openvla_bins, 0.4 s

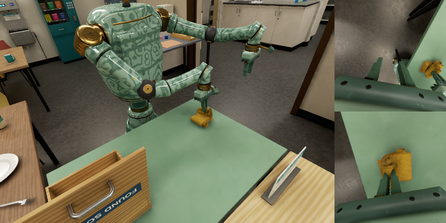R 204 -14 969, 13 85 51, -74 43 -52, 6. L 437 -213 975, 8 80 59, -72 46 -52, 40. Base. Camera 645, -7 -81 -59

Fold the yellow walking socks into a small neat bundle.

139 137 145 128 128 128 38 128 128 128 128 128 128 93 128 128 128
